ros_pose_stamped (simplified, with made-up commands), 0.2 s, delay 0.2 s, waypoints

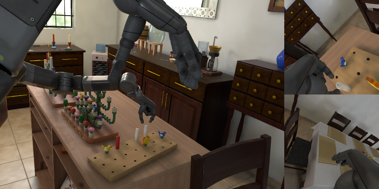R 440 -320 534, 0 0 -100, 100 0 0, 96, tips 15 -12 123, 21 106 124, 4 106 125, -13 107 122, -28 104 102. L 606 376 115, 0 0 -100, -98 -21 0, 14, tips 15 -26 124, 15 -68 126, 7 -43 73, -10 -40 66, -21 -40 59. Base. Camera 352 -688 637, 19 92 -34, 98 -17 8
right_pose: {position: {x: 0.4402, y: -0.3202, z: 0.5337}, orientation: {x: -0.707, y: -0.707, z: 0.002, w: 0.001}}
right_gripper: {position: 0.0960}
right_thumb: {thumb_x: 0.0150, thumb_y: -0.0120, thumb_z: 0.1231}
right_index: {index_x: 0.0211, index_y: 0.1056, index_z: 0.1242}
right_middle: {middle_x: 0.0040, middle_y: 0.1063, middle_z: 0.1253}
right_ring: {ring_x: -0.0125, ring_y: 0.1067, ring_z: 0.1216}
right_little: {little_x: -0.0281, little_y: 0.1044, little_z: 0.1022}
left_pose: {position: {x: 0.6057, y: 0.3761, z: 0.1153}, orientation: {x: -0.778, y: 0.628, z: 0.001, w: 0.000}}
left_gripper: {position: 0.0145}
left_thumb: {thumb_x: 0.0148, thumb_y: -0.0261, thumb_z: 0.1244}
left_index: {index_x: 0.0148, index_y: -0.0678, index_z: 0.1258}
left_middle: {middle_x: 0.0067, middle_y: -0.0434, middle_z: 0.0735}
left_ring: {ring_x: -0.0099, ring_y: -0.0403, ring_z: 0.0659}
left_little: {little_x: -0.0215, little_y: -0.0395, little_z: 0.0591}
base: {forward: 0.0000, left: 0.0000, turn_left: 0.000}

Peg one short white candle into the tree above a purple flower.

right_pose: {position: {x: 0.4402, y: -0.3196, z: 0.5339}, orientation: {x: -0.707, y: -0.707, z: 0.000, w: 0.001}}
left_pose: {position: {x: 0.6073, y: 0.3744, z: 0.1090}, orientation: {x: -0.778, y: 0.628, z: -0.001, w: 0.001}}
left_gripper: {position: 0.0137}
left_thumb: {thumb_x: 0.0150, thumb_y: -0.0265, thumb_z: 0.1244}
left_index: {index_x: 0.0156, index_y: -0.0674, index_z: 0.1258}
left_middle: {middle_x: 0.0066, middle_y: -0.0436, middle_z: 0.0732}
left_ring: {ring_x: -0.0099, ring_y: -0.0404, ring_z: 0.0654}
left_little: {little_x: -0.0210, little_y: -0.0395, little_z: 0.0593}
base: {forward: 0.0002, left: -0.0004, turn_left: 0.000}
